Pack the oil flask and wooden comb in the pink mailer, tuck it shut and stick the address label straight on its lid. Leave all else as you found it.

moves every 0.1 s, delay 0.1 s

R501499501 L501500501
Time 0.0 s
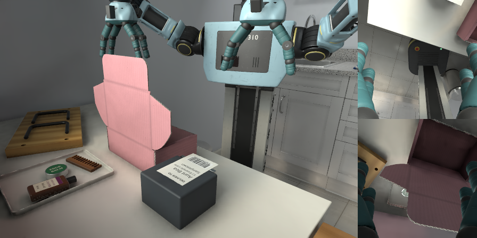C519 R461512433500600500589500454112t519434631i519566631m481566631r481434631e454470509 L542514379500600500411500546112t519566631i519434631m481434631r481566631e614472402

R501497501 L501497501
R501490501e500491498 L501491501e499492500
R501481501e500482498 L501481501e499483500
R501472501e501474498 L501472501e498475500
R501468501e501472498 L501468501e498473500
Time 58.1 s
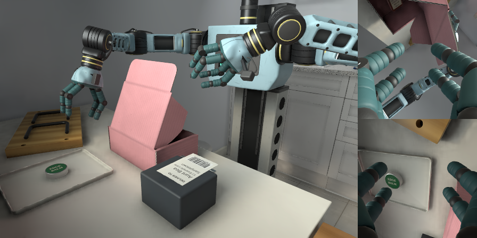C519 R427554424474593475567536565070t519457631i519543631m481542631r481457631e458508513 L514523406421552533439439450030t519523631i519477631m481477631r481523631e632510388

hold
R500500501500500500500
L500500502
L499499502
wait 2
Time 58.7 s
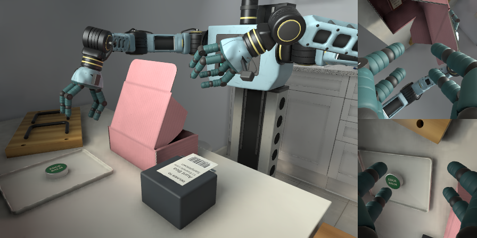C519 R427554424474593475567536565070t519457631i519543631m481542631r481457631e458508513 L514523407421552533439439450030t519523631i519477631m481477631r481523631e632510388

hold
R505499495 L496497498502500498500
R510499487 L491493494504500496500
R519499476500501500500 L483488487508500492500
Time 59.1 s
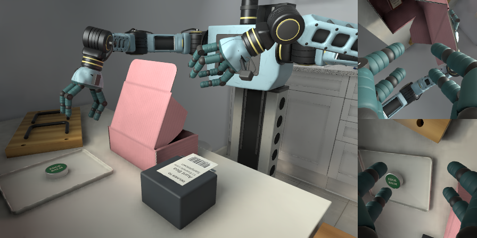C519 R428554422474593475567536565070t519457631i519543631m481542631r481457631e459508511 L512522406422553534437441449030t519523631i519477631m481477631r481523631e630510387

R527500467 L478485482511501489500
R534500463500501500500 L474483480513501487500
R537500462 L472485483512501488500
R539499463 L473494492509500491500
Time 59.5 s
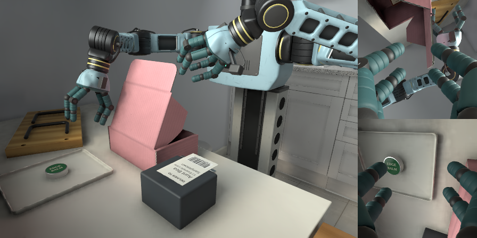C519 R438555410474593476568536564070t519457631i519543631m481542631r481457631e465508499 L504517399431558543429458443030t519523631i519477631m481477631r481523631e615509383

R538499465 L476504502
R532499472 L480510508
R524499479 L485511509
R514499489 L491507507
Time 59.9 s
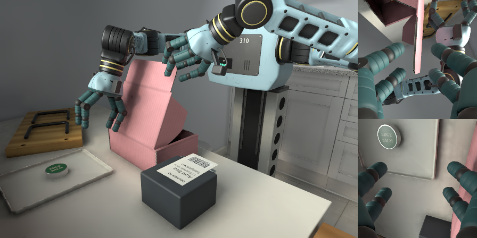C519 R449555399474593476568536564070t519457631i519543631m481542631r481457631e473507489 L497520400433559545428464441030t519523631i519477631m481477631r481523631e606509383

hold
hold
hold
hold
L500499501
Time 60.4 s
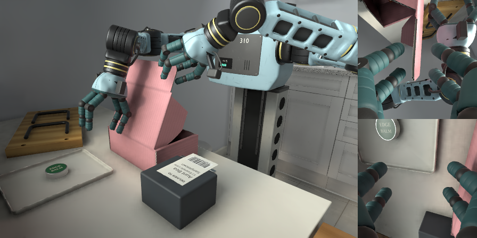C519 R451555397474593475568536564070t519457631i519543631m481542631r481457631e474507487 L496521401433559545428464441030t519523631i519477631m481477631r481523631e606510383

hold
hold
R499500503
hold
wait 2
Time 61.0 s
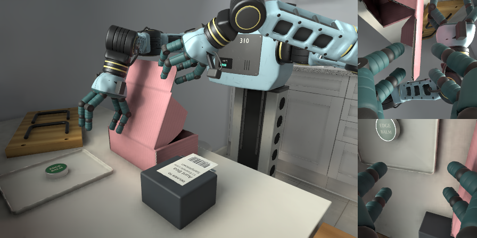C519 R450555398474593475568536564070t519457631i519543631m481542631r481457631e474507488 L496520401433559545428463441030t519523631i519477631m481477631r481523631e606510382

hold
L500500502t500496500i500505500m500506500r500495500
L499500502
Lt500496500i500505500m500506500r500495500
L499500502t500496500i500505500m500506500r500495500
L499501502t500496500i500505500m500506500r500495500
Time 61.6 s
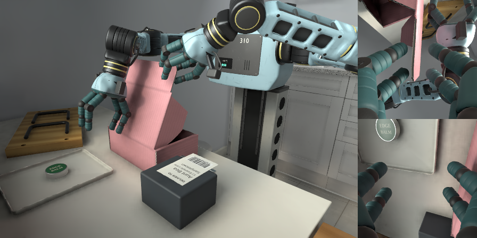C519 R450555398474593475568536564070t519457631i519543631m481542631r481457631e474507488 L495521401433559545428463441022t519520631i519481631m481482631r481519631e606510383

R502499502 L501503504498500501500t500496500i500505500m500506500r500495500
R508500504 L512511514491500508500t500496500i500505500m500506500r500495500
R514501506 L525521526483500517500t500496500i500505500m500506500r500495500
R518502507 L533529533478500522500t500496500i500505500m500506500r500495500
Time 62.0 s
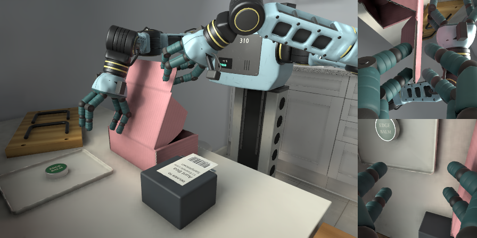C519 R451555398474593475568536564070t519457631i519543631m481542631r481457631e473507489 L497523403430558542430457443011t519514631i519488631m481489631r481513631e612511383

R517502506 L533533534477501523500t500496500i500505500m500506500r500501500
R513502504 L528534529478501522500t500495500i500505500r500501500
R509502501 L523534525480502520500t500499500i500503500m500502499r500498499
R507502500 L518532520482502518500t500493497i500511495m500512494r500486495
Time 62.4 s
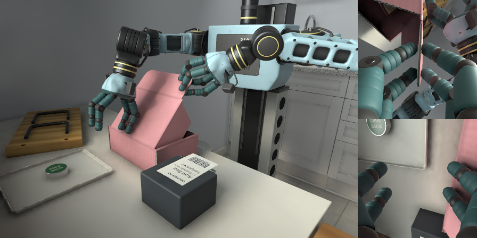C519 R457556399474593475568536564070t519457631i519543631m481542631r481457631e472508490 L507534412416546527446427458002t519511631i519493631m481495632r481513631e631514388

R506501500 L515529517484501515500t500485492i500520487m500523486r500475487
R505501501 L511525514485501513500t500480489i500527481m500529480r500469481
R504501501 L509521511487501511500
R503502502 L506516508489501509500t500482490i500525483
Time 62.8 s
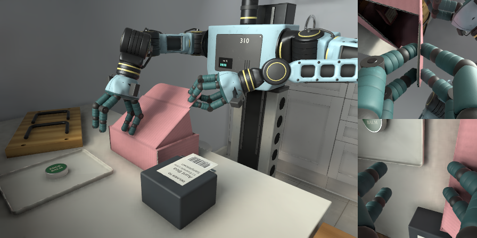C519 R459556399474593475568536564070t519457631i519543631m481542631r481457631e472508489 L512543417408534521461412474000t519509630i519496630m481497630r481510631e637517391

L504511506491501507500
L501505504492501506500
R500500501 L499500502492501506500
L497496500490500507500
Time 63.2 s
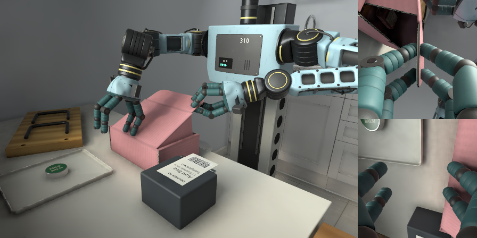C519 R459557399474593475568536564070t519457631i519543631m481542631r481457631e472508489 L513547419406528519469406483000t519508629i519495630m481497630r481510631e639519393

R499499500 L496493498489500509500
L494492496487500511500t500484492i500527482
R499499500 L493492495485500512500
R499499500m500501500 L493495495484500513500
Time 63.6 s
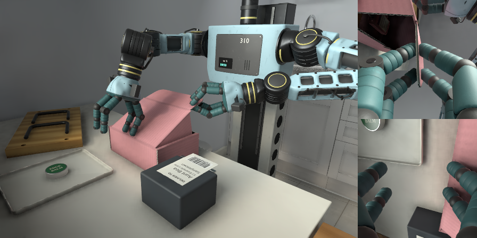C519 R459557399474593475568536564069t519457631i519542631m481542631r481457631e473508489 L512545418403520516479402495000t519507629i519494630m481498630r481510631e639524394

Rm500502500 L494499495483500514500
Rm500503500 L495504495482499514500
L496507496480499515500i500527482m500525482r500469481
Ri500502499m500504500 L496509496480498515500
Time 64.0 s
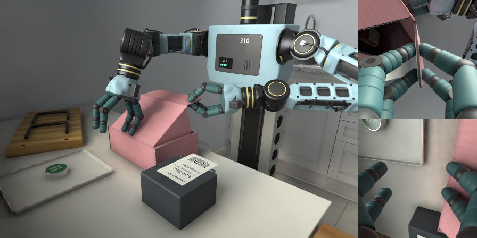C519 R459557398474593475568536564069t519457631i519542631m481541631r481457631e473508489 L510544416401507514495401513000t519507629i519494630m481498630r481511631e640538400

Rm500505500 L496510497480497515500
Ri500503499 L495510497480497514500
Ri500503500m500506500 L495510497481497513500
L495508497483497512500
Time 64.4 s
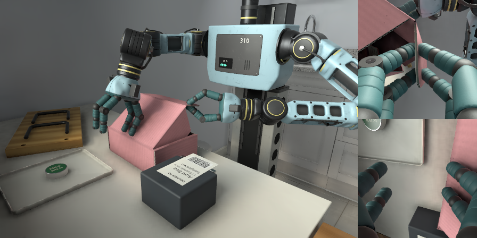C519 R459557398474593475568536564069t519457631i519542630m481542631r481457631e473508489 L509547414401493513511407534000t519507629i519494630m481498630r481511631e639548407

L495507498485497511500t500486492i500529481
Ri500503500 L495506498487498510500
Rm500506499 L496505498489498508500
L497503499493499506500
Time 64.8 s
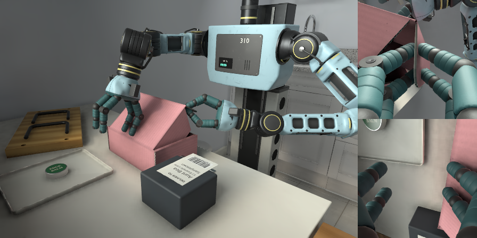C519 R459557398474593475568536564069t519457631i519542631m481542631r481457631e473508489 L508549413403481513523416549000t519507629i519494630m481498630r481510630e637553410

hold
hold
Ri500504501m500506500
hold
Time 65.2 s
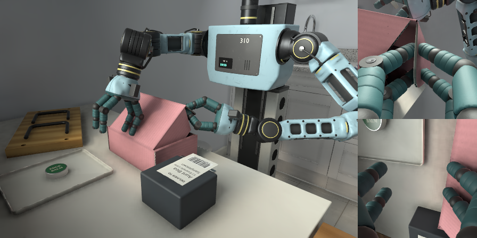C519 R459556398474593475568536564069t519457631i519542631m481543631r481457631e473508489 L507550413403478514526419553000t519507629i519494630m481497630r481510630e636554410

hold
Rm500506500 L500497502504499495500t500492496i500516491m500514492r500483492
Ri500504500 L501494503508499491500t500501500i500501500m500501500r500501500e505489493
L502491504513499486500t500502500i500498500m500498500r500502500e508484490
L503490505515499483500t500504500i500496500m500496500r500504500
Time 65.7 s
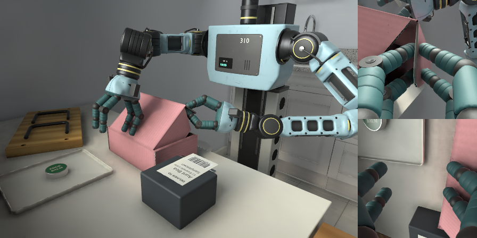C519 R459556398474593475568536564069t519457631i519542632m481543631r481457631e473508488 L508549413402485512519414547001t519509630i519492631m481496631r481513631e638551408

L503488506517499479500t500510500i500488500m500484500r500509500e506486492
Ri500505499 L503487506519499477500t500525501i500475500m500472501r500523500e502489492
L503486507519499476500t500520501r500525498e497491490
L504486506518499475500i500485500m500484500r500521498
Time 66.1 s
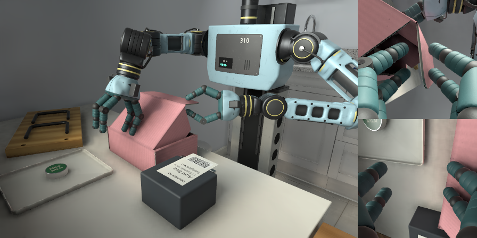C519 R459556398474593476568536564071t519457631i519544631m481545631r481457631e473508489 L509545414401509510494404528040t519529631i519473631m481474632r481532631e639546405

L507487502515501472500r500504499
R499500501i500502500 L511488499512504470500r500496501
L517489495509508469500r500493501
Ri500501500m500502500 L522489493507511471500
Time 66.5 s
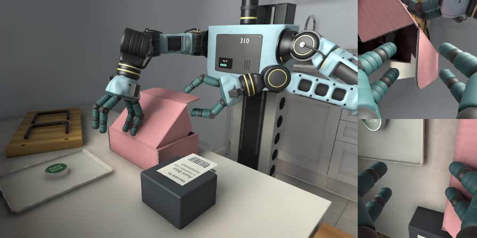C519 R459557398474593476568536564072t519457631i519545631m481546631r481457631e473508488 L512542414409539516463408514049t519533631i519467631m481467631r481535631e636536397

L522487491507513475500
Ri500499500m500501500 L519484491507511480500
Rm500500499 L513479491507502483500
L508475491506491483500
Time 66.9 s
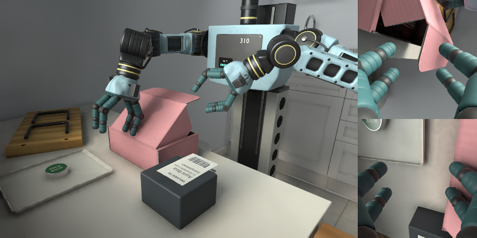C519 R459557398474593476568536564072t519457631i519545631m481546631r481457631e473508489 L519538411425560529441420512049t519533631i519467631m481467631r481533631e632530392

Ri500498500m500499500 L501475493503479483500
Rm500498500 L494477497501471485500
L484481504499467487500
Rm500498500 L475484510498465488500
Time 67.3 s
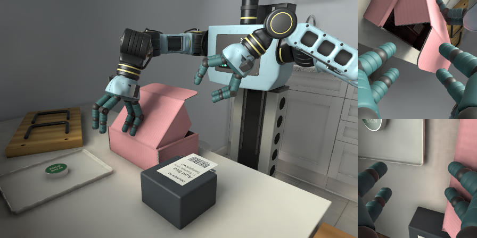C519 R459557398474593475568536564070t519457631i519543631m481544631r481457631e473508489 L518530408432572511427432491050t519533631i519467631m481467631r481533631e620528387

L465487518498465488500
R500500502 L457489524498464487500e401475496
L452491529498465487500e399459508
L450492530498466488500e410446517
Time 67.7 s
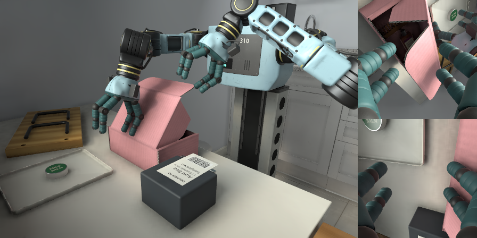C519 R459557398474593476568536564069t519457631i519542631m481543631r481457631e473508489 L505527414445582484427443462050t519533631i519467631m481467631r481533631e589520385

Re501501498 L455494528497470489500e425447525
L464495522498475492500e443455527
L478497515499484495500e464472521
Ri500501500 L490498507500492498500
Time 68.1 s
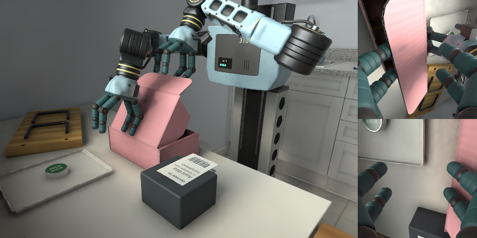C519 R458557398474593475568536564069t519457631i519543631m481543631r481457631e473508489 L492525422463586466436450442050t519533631i519466631m481467631r481533631e567505394

Li500501500
hold
hold
hold
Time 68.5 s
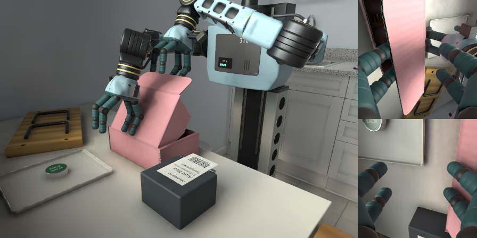C519 R459557398474593475568536564070t519457631i519543631m481543631r481457631e473508489 L492525422464587466437450440050t519533631i519466631m481467631r481533631e566504395

L504499505499499501500
L507498508499497501500e500492501
L510492511498496502500e502483501
L510486510497496504500e504474502
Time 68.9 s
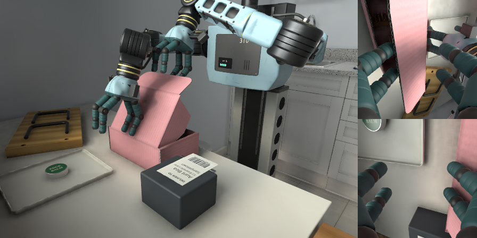C519 R458557398474593476568536564070t519457631i519543631m481543631r481457631e473508489 L493524424464586464439449439050t519533631i519467631m481467631r481533631e566501395

L505481505495497505500e507472501
L499481497494499506500e508472502
L494486492494500505500e508478501
Ri500501501 L492493489495500504500e507486500
